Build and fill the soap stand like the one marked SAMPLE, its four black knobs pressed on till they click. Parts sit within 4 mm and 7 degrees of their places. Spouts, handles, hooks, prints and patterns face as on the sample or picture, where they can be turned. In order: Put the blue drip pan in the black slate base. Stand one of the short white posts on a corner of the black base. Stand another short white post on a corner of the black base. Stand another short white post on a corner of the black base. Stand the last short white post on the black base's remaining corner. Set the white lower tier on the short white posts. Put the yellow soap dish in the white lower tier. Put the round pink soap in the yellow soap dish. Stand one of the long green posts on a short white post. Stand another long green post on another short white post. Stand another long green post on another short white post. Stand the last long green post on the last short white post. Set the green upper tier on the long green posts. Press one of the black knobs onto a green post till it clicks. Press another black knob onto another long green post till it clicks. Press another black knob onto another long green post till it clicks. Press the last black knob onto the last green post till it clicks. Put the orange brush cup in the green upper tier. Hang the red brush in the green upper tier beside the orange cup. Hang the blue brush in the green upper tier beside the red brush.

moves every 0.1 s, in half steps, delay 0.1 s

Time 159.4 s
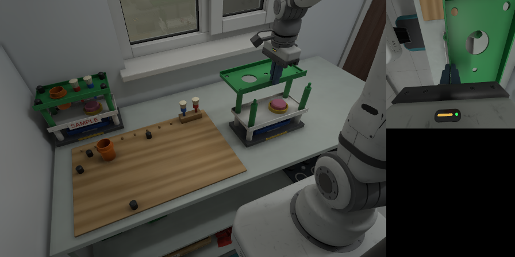C544 R560609413500600501461499592003e573504334

R552520533
R529520518
R510512507502500500500
R502504502
hold
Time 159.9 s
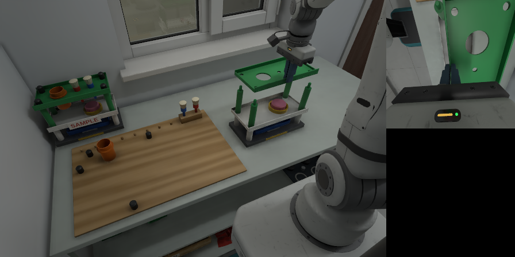C544 R574613422501600501461499592003e575506342

hold
hold
R497500486
R494504470502500500500
R492506458
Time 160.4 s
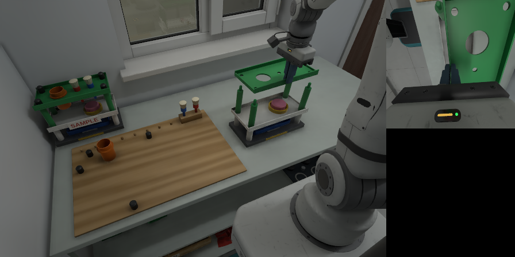C544 R574614421501600501461499592003e575506341

R492508458
R494510470
R495510482
R498506492
hold
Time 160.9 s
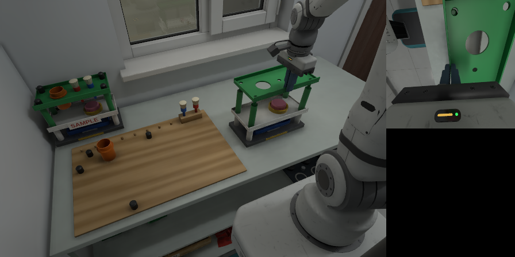C544 R572616413501600502461498592003e574504335

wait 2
R500500500
R500502500
R500504500500502502500
R500508500
R500510500
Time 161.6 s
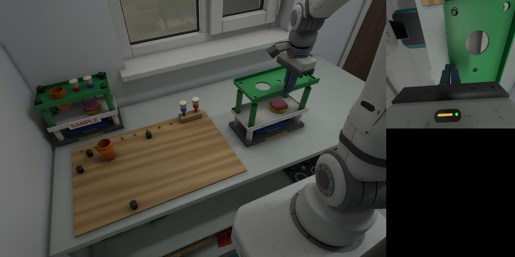C544 R572617413501600502461499592003e574504336

R500512500
R500510500
R500512500
R500510500
R500510500
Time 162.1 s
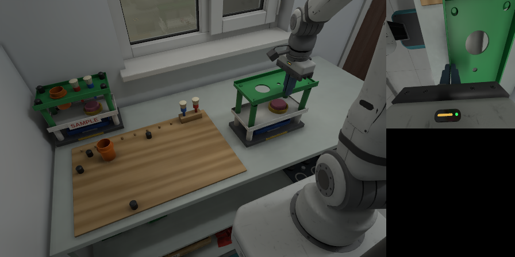C544 R573620413500600502462498592003e574505338

R500510500
R500512498
R500512500
R500510500
R500512500
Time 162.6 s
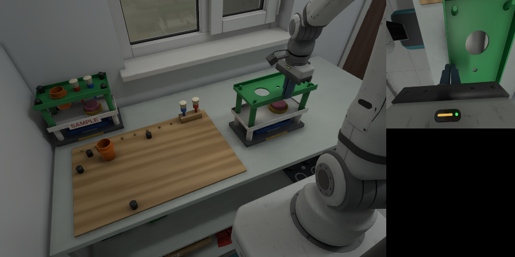C544 R573623413500600502462498592003e574505340

R500500500
hold
hold
hold
hold
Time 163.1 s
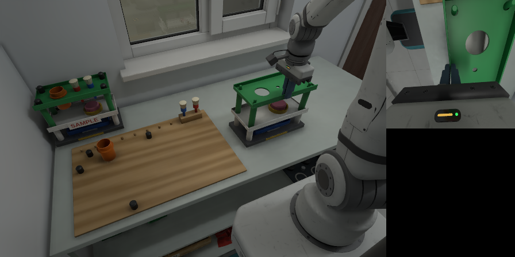C544 R573623413500600502462498592003e574505340

hold
R500500500500500500510
hold
hold
hold
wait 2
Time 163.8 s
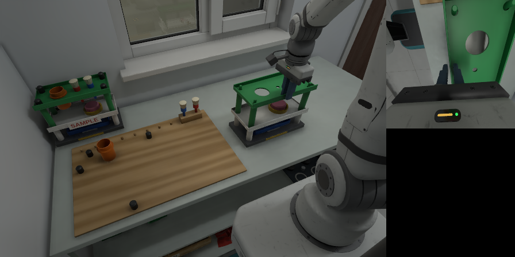C544 R573623413500600502462499592013e574505340

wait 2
R494476500
R482454501500504500500
R452444503500512500500
R420452502500518500523
R396470506500522500500
